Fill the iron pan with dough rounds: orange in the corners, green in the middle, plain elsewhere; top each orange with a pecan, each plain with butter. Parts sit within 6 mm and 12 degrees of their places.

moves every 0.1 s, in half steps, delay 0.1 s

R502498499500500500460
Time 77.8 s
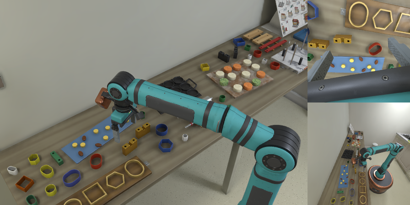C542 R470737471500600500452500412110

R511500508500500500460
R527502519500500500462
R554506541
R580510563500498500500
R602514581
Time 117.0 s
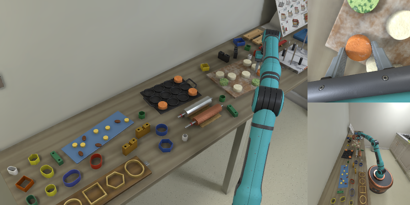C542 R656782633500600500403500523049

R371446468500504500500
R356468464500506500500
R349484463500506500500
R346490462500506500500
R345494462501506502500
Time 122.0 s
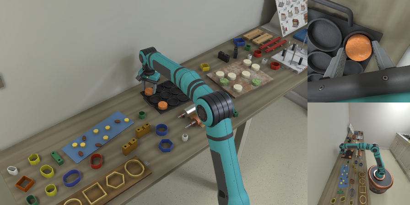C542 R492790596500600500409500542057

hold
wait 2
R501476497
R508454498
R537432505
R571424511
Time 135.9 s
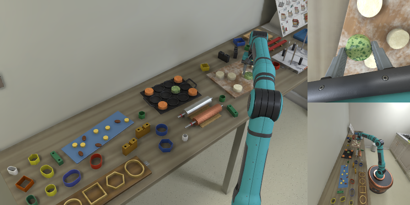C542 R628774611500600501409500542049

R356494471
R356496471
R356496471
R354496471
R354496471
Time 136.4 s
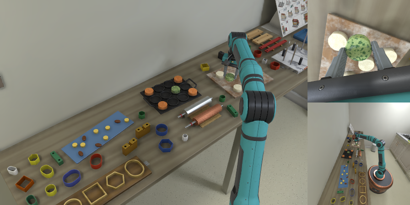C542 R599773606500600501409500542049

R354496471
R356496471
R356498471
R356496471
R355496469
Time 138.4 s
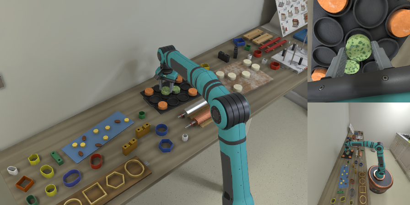C542 R516784591500600500409500542049

R502510499
R502522499
R502530499
R501528497
R501520497
R501512497
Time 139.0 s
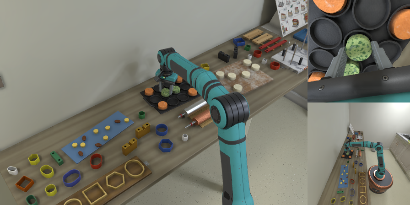C542 R516788591500600500409500542049

R501506497
R501502497500500500508
R501500497
hold
hold
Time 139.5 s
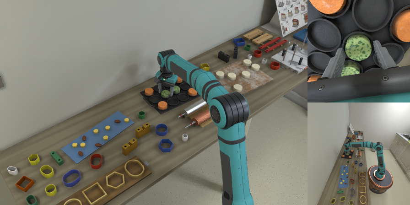C542 R516790591500600500409500542057

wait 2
R501478497
R507458501500498500500
R530436512500492500500
R559428528500482500500
R590438543500474500500
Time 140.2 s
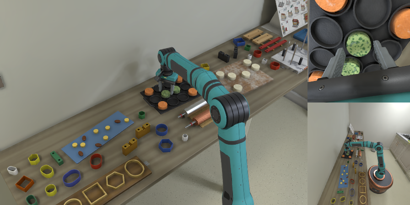C542 R518784592500600500408500540057

R612452554500466500500
R625472559500464500500
R631484564500462500500
R631492564499462498500
R633494565500462498500
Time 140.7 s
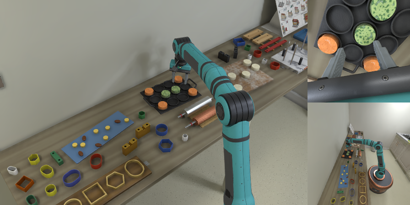C542 R540777603499600500402499519057

R632496564502460498500
R634496564502462500500
R634498563502462500500
R634498564500462500500
R633498565500462500500
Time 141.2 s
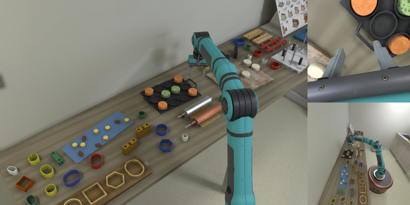C542 R565777616500600500400500492057

R632500564500462500500
R630504563500462500500
R623510559500464498500
R601518548501470498500
R573524534503480499500
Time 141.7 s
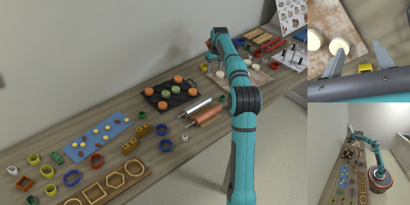C542 R590778629500600499405500467057

R542518518
hold
R508500501500498500500
hold
hold
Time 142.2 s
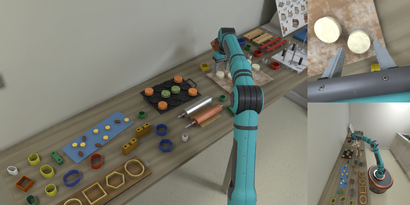C542 R598781633500600500408500461057

hold
R500516496
R498534495
R498540495
R499532497
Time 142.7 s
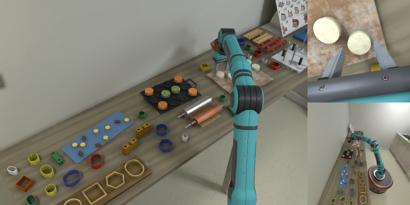C542 R597785632500600500408500461057

R501518498
hold
hold
R501498498500500500491
hold
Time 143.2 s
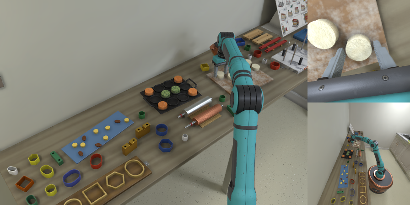C542 R597788633500600500408500461056

hold
hold
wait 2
R500476496
R496456494
R470436483502498501500
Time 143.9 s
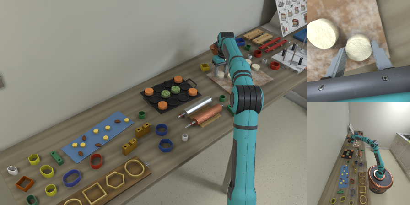C542 R597786632500600499408500461049

R436428471502494501500
R402438456502492501500
R380456445500490500500
R367476440500490500500
R364488437500490500500
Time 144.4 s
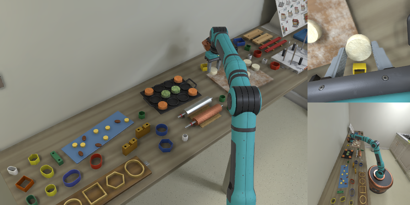C542 R580776625500600500410500456049

R362496436500490500500
R362502435500490500500
R365512439500490500500
R372524443500492500500
R400534454499494502500
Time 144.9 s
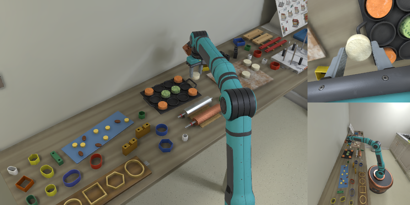C542 R553778613501600500413501450049

R433540468499494502500
R464530482
hold
R494504494
hold
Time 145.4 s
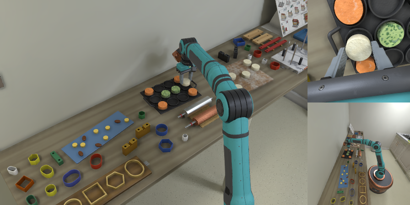C542 R544784609500600500415500448049

hold
R501510498
R503522499
R501530498
R502528497
R502520497
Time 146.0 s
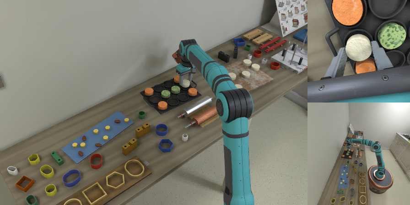C542 R544787610500600500415500448049

R501514498
hold
R501504498502500501508
hold
hold
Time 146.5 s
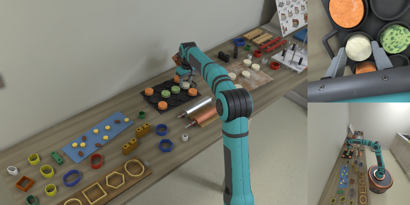C542 R544790610500600500415500448057

hold
hold
hold
R502476497
R509456496
R539436493
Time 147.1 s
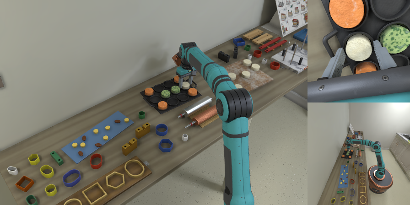C542 R544789609500600500415500448057

R577430488
R613442484
R635460481
R647478481
R654486481
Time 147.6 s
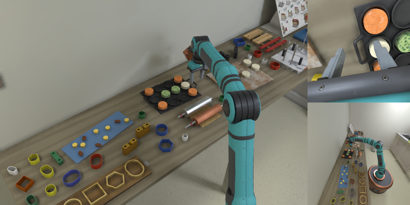C542 R564779607499600500415500448057

R654492481
R655496479499500497500
R654496481
R654498481
R652504480
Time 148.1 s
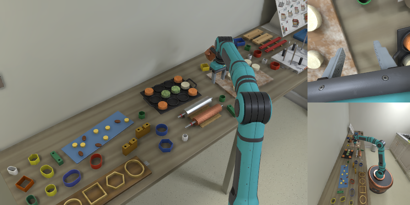C542 R594778604500600500415500448057

R645510480
R618518483
R587522487
R550520491
hold
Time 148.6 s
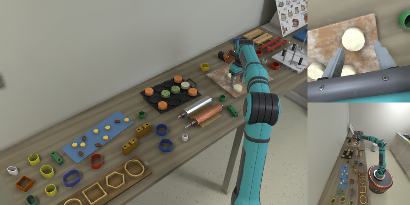C542 R616782601500600500414500448057

R509502496
R504498498
hold
hold
R501512498
R501526498
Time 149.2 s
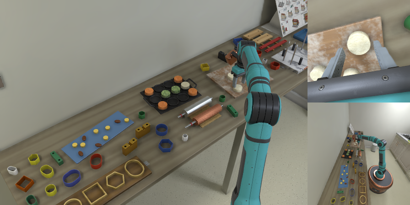C542 R617783601500600500415500448057

R501534498
R501528498
R499516497
hold
hold
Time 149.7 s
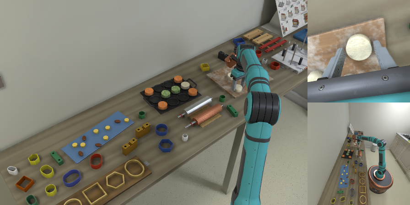C542 R617788601500600500415500448057

R501498498500500500491
hold
hold
hold
R502478497
R496458495
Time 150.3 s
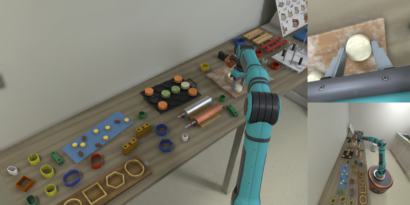C542 R617788601500600500415500448049

R470434491
R438422486502500501500
R400432479
R376450473
R360470469
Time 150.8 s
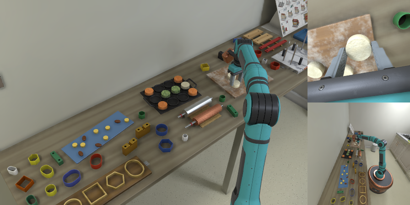C542 R608777599500600500415500448049

R355484469
R353492469
R351494468
R351498468
R351498468
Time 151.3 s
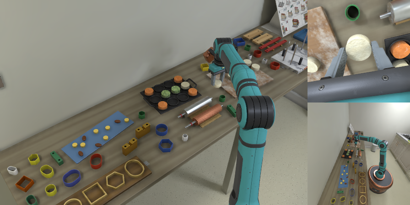C542 R579774594501600500415501448049

R351500468
R353504469
R357518469
R368530471
R400542477
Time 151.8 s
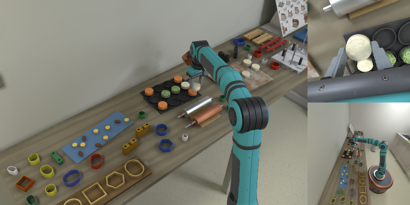C542 R550776588501600501415501448049

R433546483
R466534491
hold
R495506497
hold
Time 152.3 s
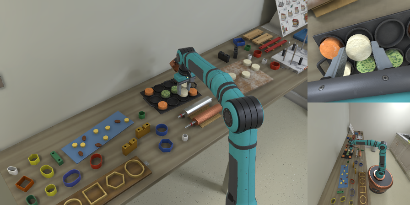C542 R539783586500600500415500448049

hold
hold
R501510498
R502524497
R502530497
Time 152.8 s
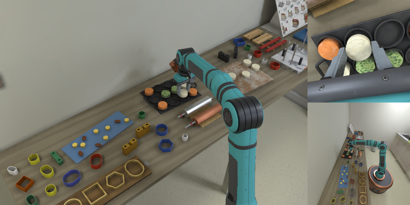C542 R539785586500600500415500448049

R501528498
R501520498
R501514498
hold
R501502498500500500508
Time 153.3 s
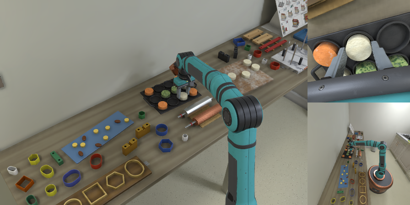C542 R539790586500600500415500448049

hold
hold
hold
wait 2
R502476497
R509456501
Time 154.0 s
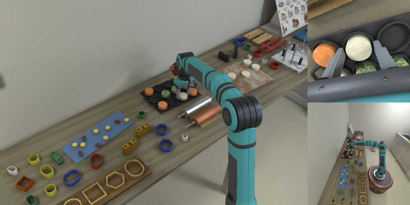C542 R539790586500600500415500448057

R535436516
R565430535
R598440555
R619456565
R631474570
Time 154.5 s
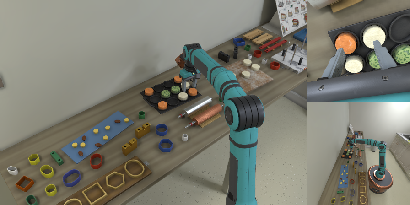C542 R549779592500600500415500448057

R636486573
R638492574
R638496574
R638496574
R638498574
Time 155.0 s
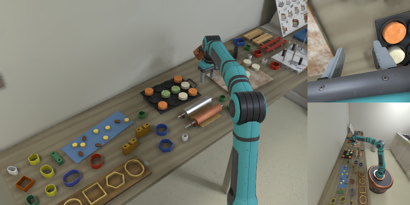C542 R575777607500600500415500448057

R639498572
R639502572
R634506572
R627514568
R604522556
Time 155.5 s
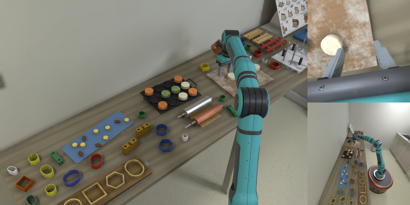C542 R604778623500600500415500448057

R577528539
R546522521
hold
hold
hold
